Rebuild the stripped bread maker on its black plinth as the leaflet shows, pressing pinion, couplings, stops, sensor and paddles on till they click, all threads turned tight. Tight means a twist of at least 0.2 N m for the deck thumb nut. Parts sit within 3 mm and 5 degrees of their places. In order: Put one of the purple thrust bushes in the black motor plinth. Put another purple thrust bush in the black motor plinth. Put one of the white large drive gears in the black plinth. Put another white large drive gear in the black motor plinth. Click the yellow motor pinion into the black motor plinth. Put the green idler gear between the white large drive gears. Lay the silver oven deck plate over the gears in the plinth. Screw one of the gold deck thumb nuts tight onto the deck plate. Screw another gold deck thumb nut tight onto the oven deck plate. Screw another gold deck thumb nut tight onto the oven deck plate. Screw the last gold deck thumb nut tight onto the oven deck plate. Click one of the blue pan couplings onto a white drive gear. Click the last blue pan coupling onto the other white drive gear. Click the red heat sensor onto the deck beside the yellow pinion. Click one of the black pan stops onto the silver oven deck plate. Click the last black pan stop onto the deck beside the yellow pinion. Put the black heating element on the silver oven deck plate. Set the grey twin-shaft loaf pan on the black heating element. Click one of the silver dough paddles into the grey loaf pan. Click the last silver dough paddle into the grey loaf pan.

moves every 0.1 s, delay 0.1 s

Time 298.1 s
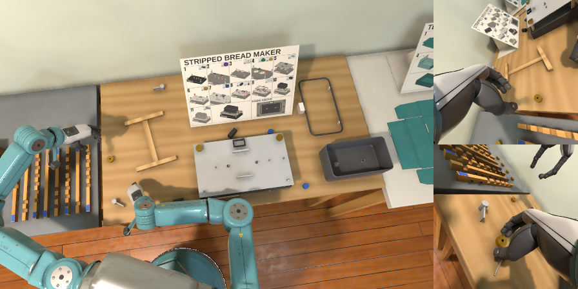C572 R426791296500600500447500585038t515520624i523573626m506573625e513744274 L385759340500600500424500434034t516478625i524429626m506429625e330723265

Rt500505500i500494500m500495500
Rt500505500i500494500m500495500
Rt500504500i500494500m500495500
Rt500504500i500494500m500495500
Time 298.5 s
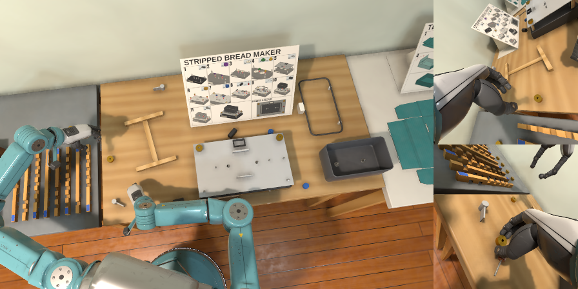C572 R426791296500600500447500585024t515527624i523565626m506567625e513744274 L385759340500600500424500434034t516478625i524429626m506429625e330723265

Rt499500500m500495500
Ri500499499m500495500
Rm500495500
Rm500495500
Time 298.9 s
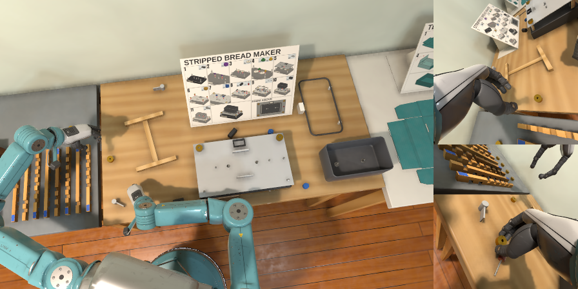C572 R426791296500600500447500585020t515526625i524562626m506561626e513744274 L385759340500600500424500434034t516478625i524429626m506429625e330723265

Rt501505499i500497500m500499499
Rt501510498i500496499m500498498
Rt501513497i499494499m500497498
Rm500496498
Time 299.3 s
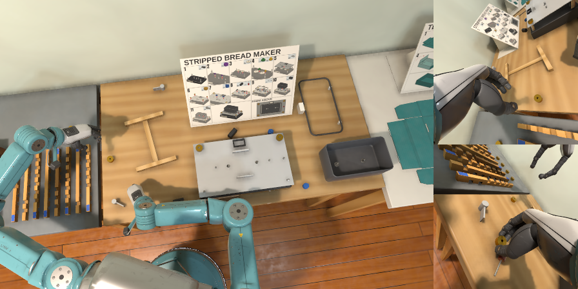C572 R426791296500600500447500585018t515528624i524562625m506560625e513744274 L385759340500600500424500434034t516478625i524429626m506429625e330723265

R500495500t501509498i499495499m500497499
R500487500t501508498
R500474500
R500460500e498476506
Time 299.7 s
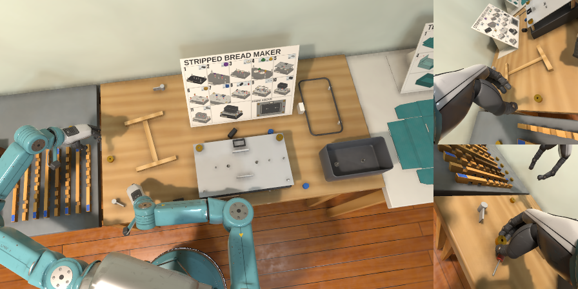C572 R426787296500600500447500585018t515528624i524562626m507560625e512742275 L385759340500600500424500434034t516478625i524429626m506429625e330723265

R502451500e502458508
R507447501e506443506
R520454502500501500500e520448502
R537468504e536469499
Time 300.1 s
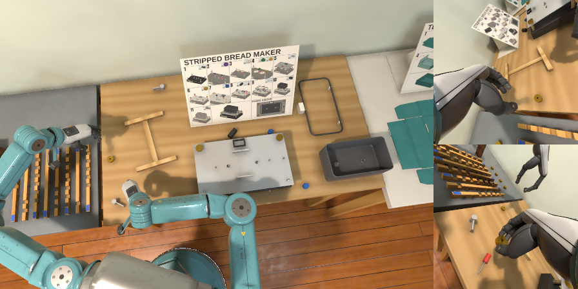C572 R428767296500600501447499585018t515528624i524562626m507560625e516722277 L385759340500600500424500434034t516478625i524429626m506429625e330722265

R549483506499502500500
R555493507t502510498i499494498m500496498 L501500500
R556498506500502500500t502511498i499493498m499495498
R557500506500502500500t502512497
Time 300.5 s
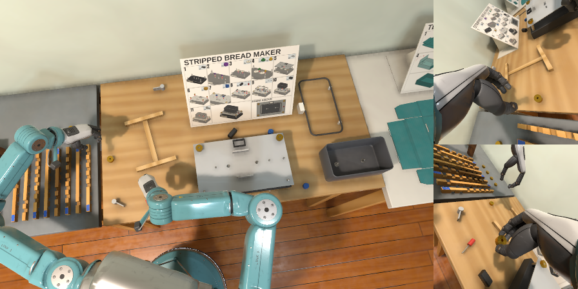C572 R448760298499600501449499586018t515528624i524562626m507560625e537720274 L385759340500600500424500434034t516478625i524429626m506429625e330723265

R557500507499502499500e553501478
R557500507499502499500m500496498
R556500506500502499500
R556501506500502499500t501510497
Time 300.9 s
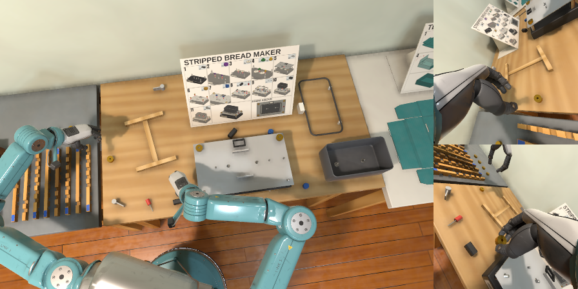C572 R472760300499600501452499588017t515529624i524562626m506559625e559722263 L385759340500600500424500434034t516478625i524429626m506429625e330723265

R556500506499502500500t501509498m500497499
R557500506499503500500t501508498i499494498m500498499
R557500506t501509498m500497499e533500462
R556500506500502500500t501510498i498493498
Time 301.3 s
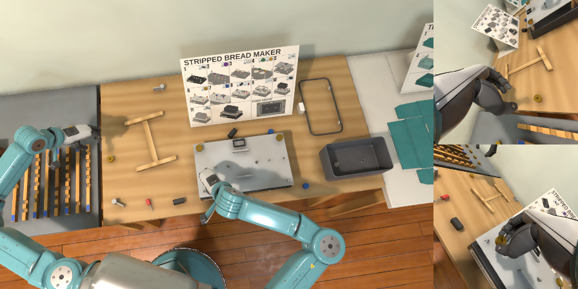C572 R496760302499600500455500589017t515528624i524562626m506559625e575723247 L385759340500600500424500434034t516478625i524429626m506429625e330723265

R556499507500502500500t501512497i498492497m500496498
R556500507500502499500
R557500507500502499500
R556500506500503500500i499493498
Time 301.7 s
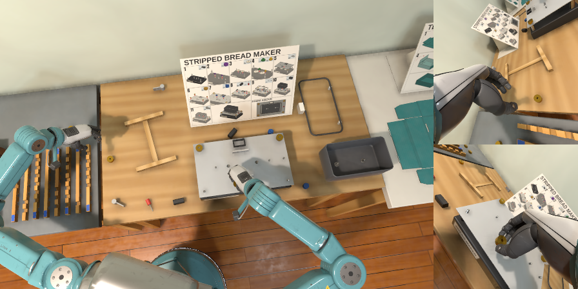C572 R520760305500600500457500590017t515528624i524561625m506559625e584724232 L385759340500600500424500434034t516478625i524429626m506429625e330723265

R556499506
R556499506500502499500
R555500506500502499500e506497481
R553500506500502499500
